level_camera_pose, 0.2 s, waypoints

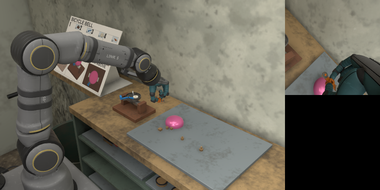R 45 523 918, 0 100 0, 73 0 68, 4, tips 15 26 90, 16 48 91, 5 37 58. Base. Camera 634, -1 48 88, 100 3 0
R511631480500600500573500568004t500500500i500500500m500500500 B500500500

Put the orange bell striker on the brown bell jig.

R500628493500600500573500568002t500501500i500498499m500500501 B500501500
